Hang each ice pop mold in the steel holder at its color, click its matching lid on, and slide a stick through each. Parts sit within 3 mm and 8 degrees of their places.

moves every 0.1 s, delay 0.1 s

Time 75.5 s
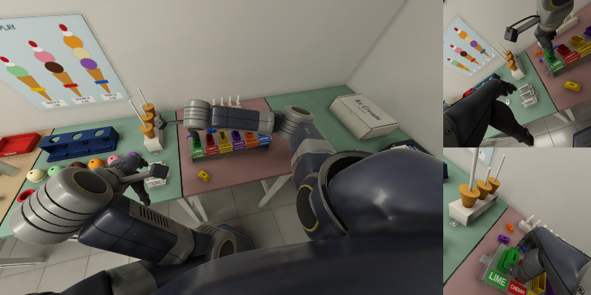C555 R474619349497600501478499598019t515522624i515567625m507545563r490542556l478542551e557586331 L447602291500600500535500406096t515512623i521394624m504394625r487393622l472396602e495612252

hold
R499503499500499500500
R498506499500498500500
R499507499
R500506499
R500507499
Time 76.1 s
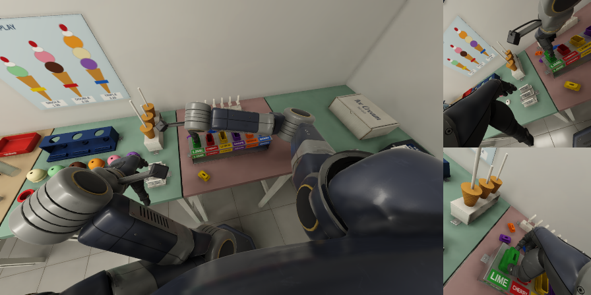C555 R473622349497600500476499597019t515522624i515567625m507545563r490542556l478542551e558588331 L447602291500600500535500406096t515512623i521394624m504394625r487393622l472396602e495612252

R500508499
R500509498
R500513499
R500515499
R500516499
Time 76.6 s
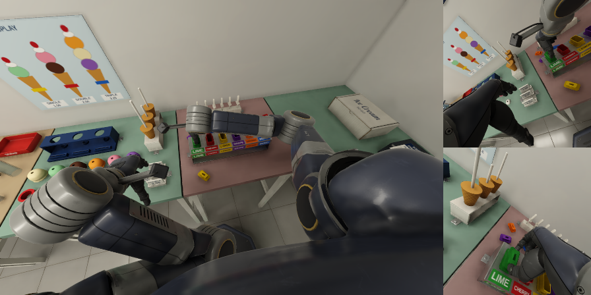C555 R473623350495600501476498597019t515522624i515567625m507545563r490542556l478542551e558590331 L446602292500600500535500406096t515512623i521394624m504394625r487393622l472396602e494612253

hold
R500514499e501502499
R500507499e500498501
R500501499
R500499498
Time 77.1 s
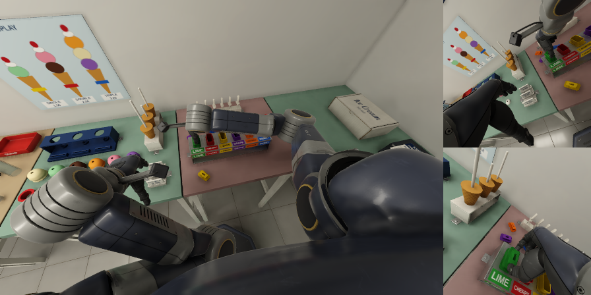C555 R473623349496600500476499597019t515521624i515566625m507545563r490542556l478542551e558588331 L446602291500600500535500406096t515512623i521394624m504394625r487393622l472396602e495612252

hold
hold
hold
hold
R499499499t501521495i503481494r500501500
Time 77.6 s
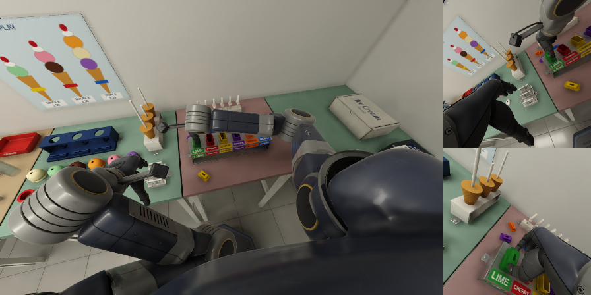C555 R473623349497600500476499597019t515521624i515566625m507545563r490542556l478542551e558588331 L447602291500600500535500406096t515512623i521394624m504394625r487393622l472396602e495611252

Rt500509498i501492498
R500498499t500499500i500501500r500499500
R500497499t500498500i500502500r500499500
R500497499t500497500i500502500
R499496499t500496500i500503500
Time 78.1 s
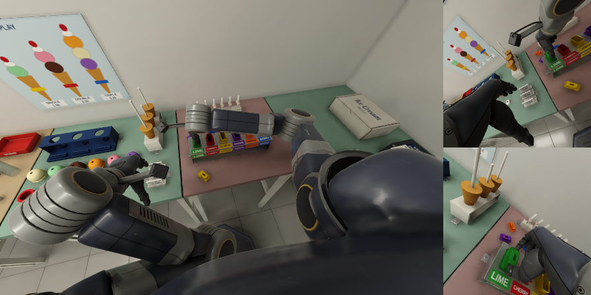C555 R473622349497600501476499597023t515519624i515569625m507545563r490542556l478542551e558588331 L447602291500600500535500406096t515512623i521394624m504394625r487393622l472396602e495612252

R499491499t500491500i500512500m500499504r500500503l500499503
R500487500i500513500m500499506r500499503
R498483505500497500500t500495500m500500506r500499507l501498506
R495483512500492500500m499500506
R491493524500486499500m499500505l500500503e506491502
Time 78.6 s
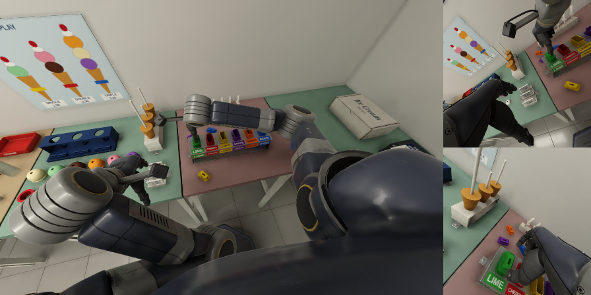C555 R472615353497600500468499595038t515510624i515583625m506544571r490540563l479539557e558585332 L447602291500600500535500406096t515512623i521394624m504394625r487393622l472396602e495612252

R487505534500480499500m500500504r500500502l500500502e506493501
R485514540500477499500r500500502
R485520543501476499500
R484524542501476500500r500500501l500500501
R484527541501476500500
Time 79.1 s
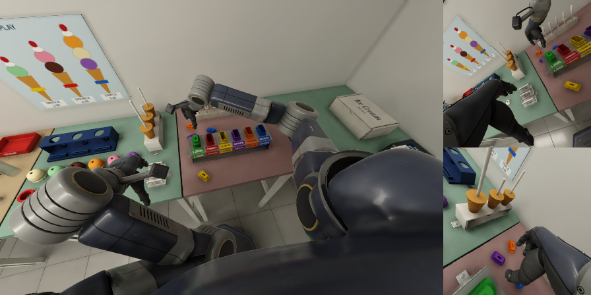C555 R464625376500600499431501572038t515510624i515583625m507544574r490540565l478539559e557584332 L447602291500600500535500406096t515512623i521394624m504394625r487393622l472396602e495612252

R486529538501478500500
R488530533501481500500e474504501
R491528522501487500500e477504500
R495523512502492500500
R498516504
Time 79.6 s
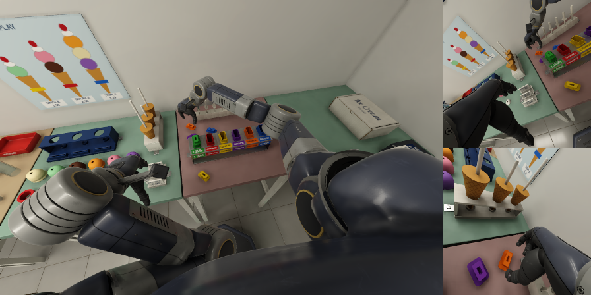C555 R459638389501600500414501552038t515510624i515583625m507544574r490540566l478539559e546587332 L447602291500600500535500406096t515512623i521394624m504394625r487393622l472396602e495612251

R500508501
R500504499
hold
hold
hold
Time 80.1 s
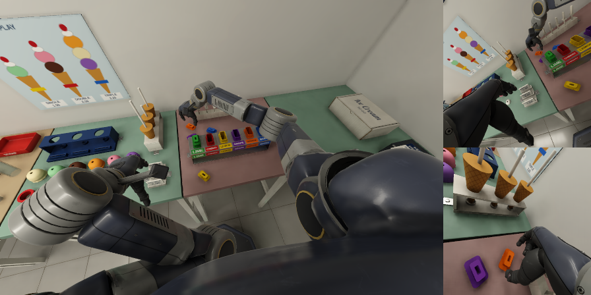C555 R459641390500600500414500551038t515510624i515583625m507544574r490540566l478539559e545588332 L447602291500600500535500406096t515512623i521394624m504394625r487393622l472396602e495612252

hold
R500504498500499500500t500505500i500495500
R500509497
R500511498t500505500i500495500
R500511499500499500500t500504500i500495500
R500508498t500504500i500495500
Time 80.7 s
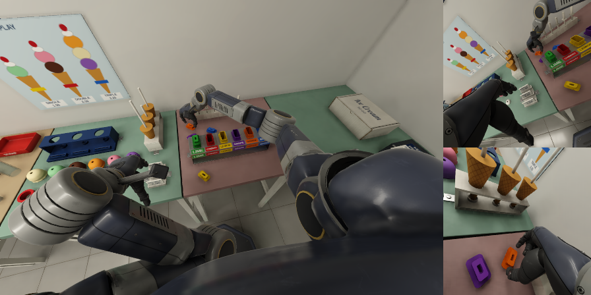C555 R459646389500600500413500550030t515516624i515576625m507544574r490540566l478539559e544590331 L447602291500600500535500406096t515512623i521394624m504394625r487393622l472396602e495612252

R500504498t500504500i500495500
R500501499t500504500i500495500
Rt500504500i500495500
Rt500504500i500495500
Rt500501500i500497500
Rt500507499i501491498l501500499
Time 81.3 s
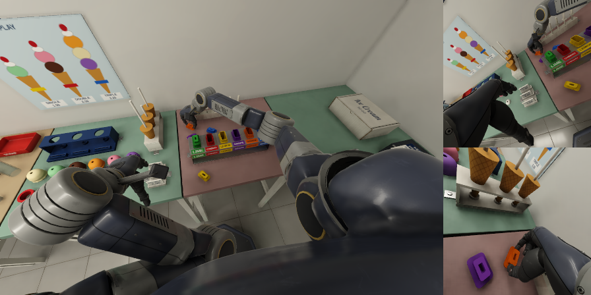C555 R459647389500600500413500550021t515521624i515570626m507544574r490540566l478539559e544591331 L447602291500600500535500406096t515512623i521394624m504394625r487393622l472396602e495612252

R500498499t501516496i502483495m500500497r500500497l501500498
R500492499t502523494i504478493l501500497
R503484498500501500500m500500497r500500497
R516476493500505501500t502523494i503478493m500500497r500500497l500500498
R530472487500510501500m500500497l500500498e540493500
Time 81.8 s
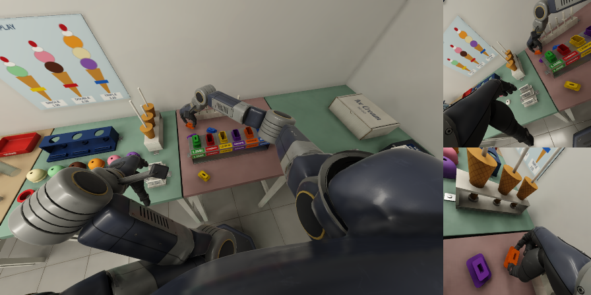C555 R460642389500600500414500551018t515523624i516568625m507544570r490540562l479540556e549589331 L447602291500600500535500406096t515512623i521394624m504394625r487393622l472396602e495612251

R542472483499514500500m500500497r500500497l500500498
R549473481499516500500
R552476480499517500500m500500497r500501497l500501498
R553478479499517500500
R553479479499517500500m500500497l500501498e543500479
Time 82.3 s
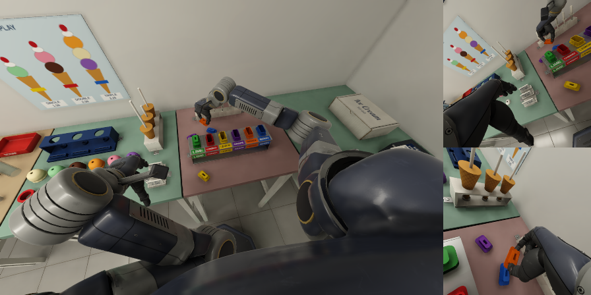C555 R485628379499600500432499573018t515522624i515567625m507544566r491541558l479540553e576589324 L447602291500600500535500406096t515512623i521394624m504394625r487393622l472396602e495612251

R554481478499517500500m500501498r499501498l500501498e541499476
R554482478499517500500e538500473
R554483479499518500500e535500471
R554485479499518500500e532501468
R551489480499517500500e528503467
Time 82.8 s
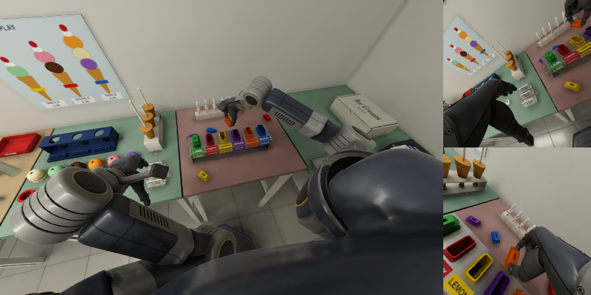C555 R515618368497600500460499592019t515522624i515567625m507545563r490542556l478541551e597589308 L446602291500600500535500406096t515512623i521394624m504394625r487393622l472396602e495612252

R540497483499513500500m500500499r500502500e521505470
R528505488499509500500e513507476
R515508494499505500500
R504507498
R500504499500500499500
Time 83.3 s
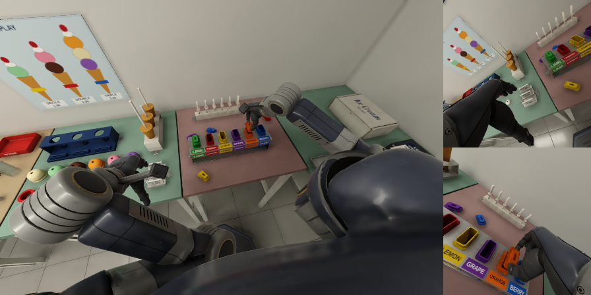C555 R532619362496600500478499598019t515522624i515567625m507545562r490543556l478541551e603593297 L446602291500600500535500406096t515512623i521394624m504394625r487393622l472396602e494612252

hold
hold
hold
hold
R499502498
R498505498
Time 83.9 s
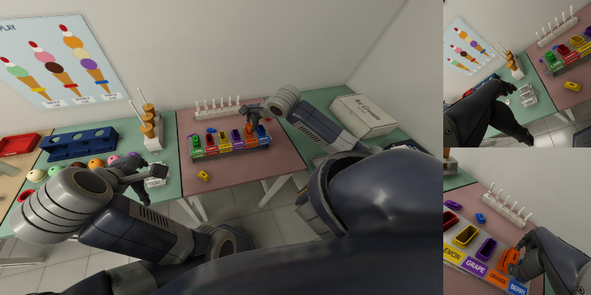C555 R532620362497600500478499598019t515522624i515567625m507545562r490543556l478541551e603593296 L446602291500600500535500406096t515512623i521394624m504394625r487393622l472396602e494612252

R498506498
R499506498
R500506499
R500507499
R499508499
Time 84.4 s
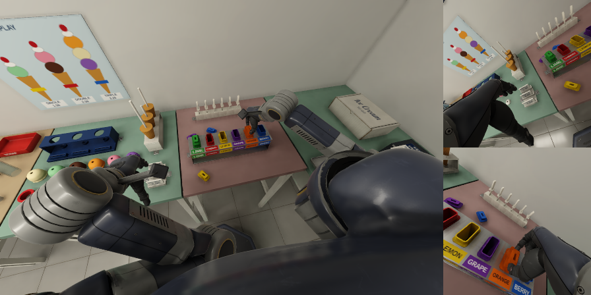C555 R531623362496600501478499598019t515522624i515567625m507545562r490543556l478541551e603595295 L446602291500600500535500406096t515512623i521394624m504394625r487393622l472396602e495612252

R499512498500499500500
R499514499
R500515499499500499500
hold
R500513499
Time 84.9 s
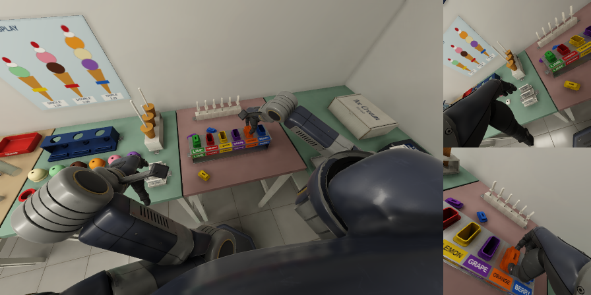C555 R532623363496600501477498597018t515523624i515568625m507545562r490543556l478541551e603596296 L446602292500600500535500406096t515512623i521394624m504394625r487393622l472396602e495612253

R500506499
R500500499e502496501
R500499499
hold
R499499498
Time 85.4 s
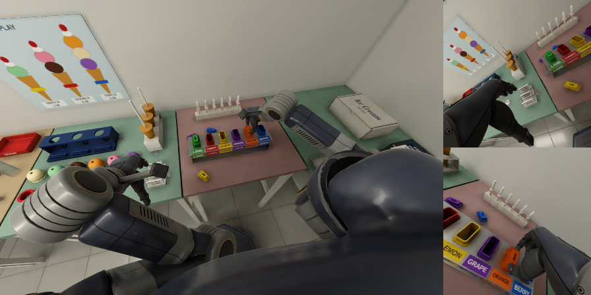C555 R532623362497600500477499597019t515522624i515567625m507545562r490544556l478541551e603595295 L446602291500600500535500406096t515512623i521394624m504394625r487393622l472396602e494612252

hold
hold
hold
R500498499t501512498i502489497
Rt500499500i500499500
R500498499t500499500i500502500
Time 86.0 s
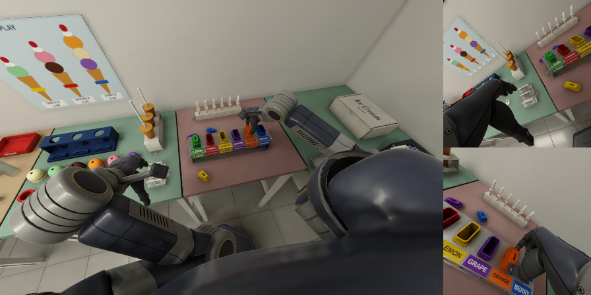C555 R532623362497600500477499597020t515521624i515568625m507545562r490543556l478541551e603595295 L446602291500600500535500406096t515512623i521394624m504394625r487393622l472396602e495612252

R499498499t500498500i500503500
R499497499t500497500i500503500
R499495498t500493500i500508500m500499503r500499502l500499501
R499491498t500490500i500512500m500499506r500498506l501497503
R497488500500498500500t500493500r500499504l501498505
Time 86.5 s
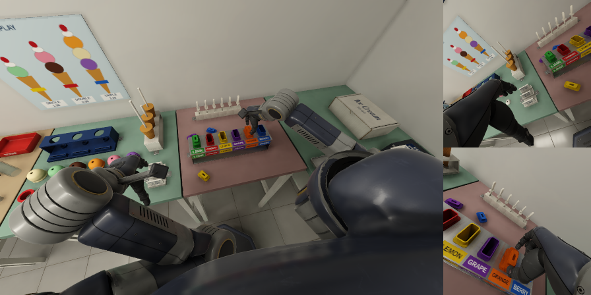C555 R531621361497600500477499597032t515514624i515578625m507544565r490542559l478540552e603594296 L446602291500600500535500406096t515512623i521394624m504394625r487393622l472396602e494612252

R488489505500492500500m499500506r500497504l500499503
R477493509500486499500m499500506r500499504l500500502
R467498514500480499500r500498503l501499502
R459503518500475499500m500500503r500500502l501500502
R455507520501473499500r500500502e478492530
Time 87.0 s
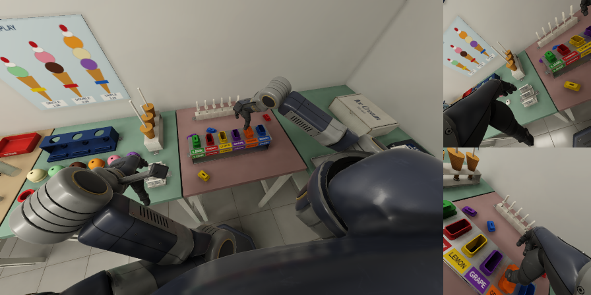C555 R517618368498600499449500586038t515510624i515583625m506544574r490540564l479538557e597589308 L446602291500600500535500406096t515512623i521394624m504394625r487393622l472396602e494612252

R455510519501472500500l500500502
R455513519501472500500
R456517519501472500500l500500501
R459524517501474500500l500501501
R465530514501478500500
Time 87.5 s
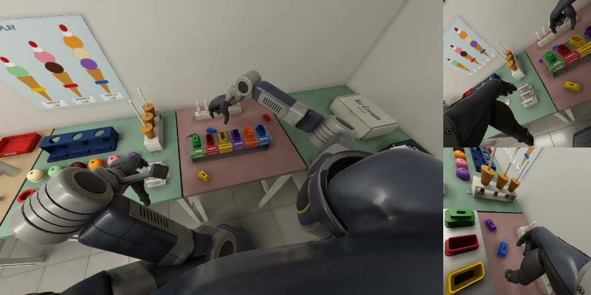C555 R493627379500600499413500548038t515510624i515583625m506544574r490540566l479539559e578588323 L446602291500600500535500406096t515512623i521394624m504394625r487393622l472396602e495612252

R478531509501486500500
R490528503501494500500e487510501
R497519500e495506499
R500511499
hold
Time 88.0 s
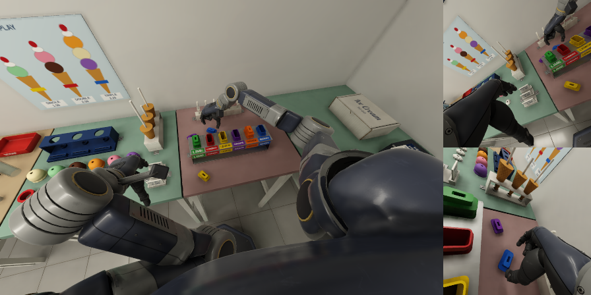C555 R487641382500600500407500536038t515510624i515583625m506544574r490540566l478539560e571592325 L447602291500600500535500406096t515512623i521394624m504394625r487393622l472396602e495612251

hold
R499499499
hold
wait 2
R500504499t500505500i501495500
R500510499
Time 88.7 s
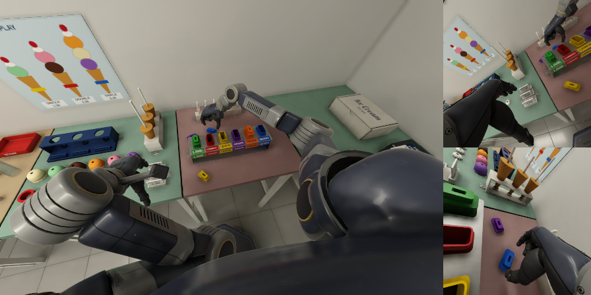C555 R487641382500600500407500537038t515510624i515583625m506544574r490540566l478539560e571593325 L447602291500600500535500406096t515512623i521394624m504394625r487393622l472396602e495612251

R499512499t500505500i500495500
R499511498t500504500i500495500
R500508498t500504500i500495500
R500505499t500504500i500495500
Rt500504500i500495500
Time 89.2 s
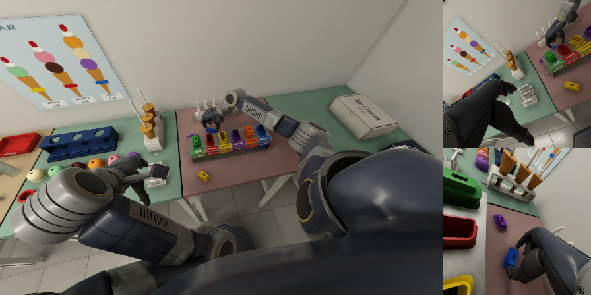C555 R487647382500600500407500536026t515518624i515574625m506544574r490540566l478539560e570596324 L447602291500600500535500406096t515512623i521394624m504394625r487393622l472396602e495612251

Rt500504500i500496500
Rt500504500i500495500
Rt500504500i500495500
Rt500504499i500496499
R500498499t501513497i502488497m500500497r500501498l501500498
R500493499t502521495i503480494r500500497
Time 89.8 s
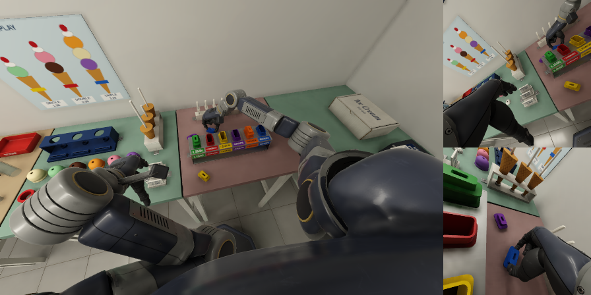C555 R487647382500600500407500537020t515522624i515569625m506544574r490540566l478539560e570596324 L447602291500600500535500406096t515512623i521394624m504394625r487393622l472396602e495612251

R501484498t502522494i503479493m500500497r500500497l501500497
R509473496501504500500t501523494i502477493m500500497r500500497e514489500
R520464493500510500500m500500497r500500497l501500498e525487496
R532463489499515501500t502523494m500500497r500500497l500500498e533489489
R541465487499519501500m500500497r500500497l500500498
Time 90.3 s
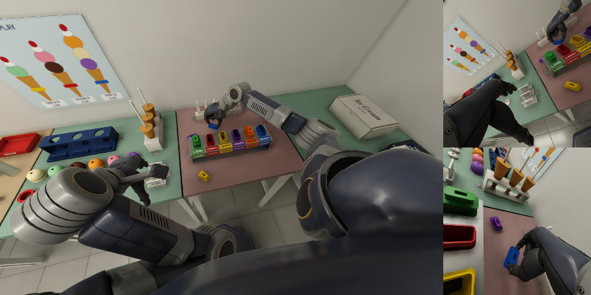C555 R494634381500600500411500546018t515523624i515568625m506544569r490540561l479539556e581590321 L447602291500600500535500406096t515512623i521394624m504394625r487393622l472396602e495611252

R545468486500521500500
R546471485499522500500m500500497r500501497l500501498
R547474485499523501500
R548476485499523501500e530494471
R549478484499523500500m500501498r499501499l500501498e527492471
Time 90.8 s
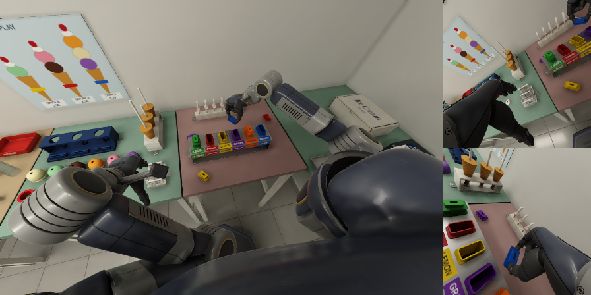C555 R519618373497600500438498578018t515523624i515568625m506544564r490541557l479540553e599588306 L446602291500600500535500406096t515512623i521394624m504394625r487393622l472396602e495611252

R549482484499523500500e524495470
R546490486499522500500e519501470
R541498488500520500500r500501499l500501500e514505471
R527510491500513500500e508509476
R513519495499507500500e502512484
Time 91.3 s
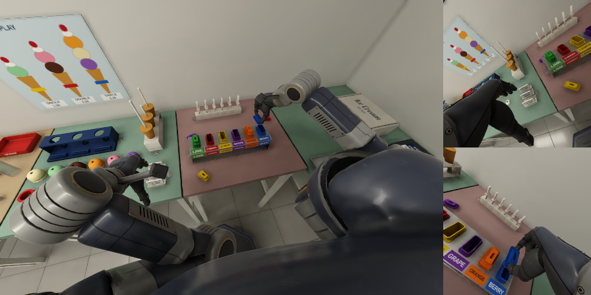C555 R544613366497600501474498597018t515523624i515568625m506545563r490542556l478542551e608589290 L446602291500600500535500406096t515512623i521394624m504394625r487393622l472396602e494612252

R505517498e499510491
R501511499e499506495
hold
hold
hold
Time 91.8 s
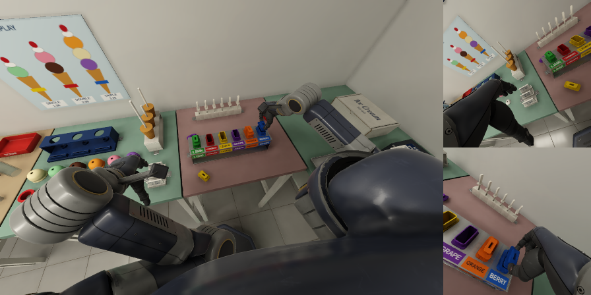C555 R546620365497600500478499597018t515523624i515568625m506545563r490542556l478542551e608592287 L446602291500600500535500406096t515512623i521394624m504394625r487393622l472396602e494612252

hold
hold
R499502498501499499500
R498505497501498498500
R498506497501499498500
R499506498
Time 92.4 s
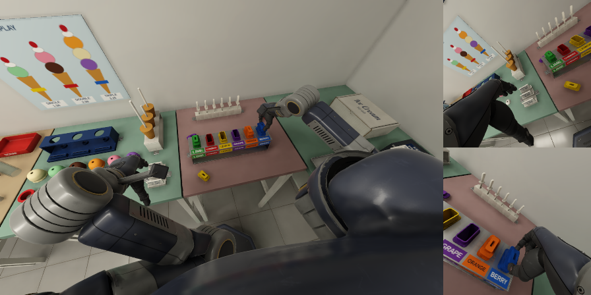C555 R546622365499600501476499597018t515523624i515568625m506545563r490542556l478542551e608593287 L446602291500600500535500406096t515512623i521394624m504394625r487393622l472396602e494612252

R500507499
R500508499
R500509499
R500512499
R500514499
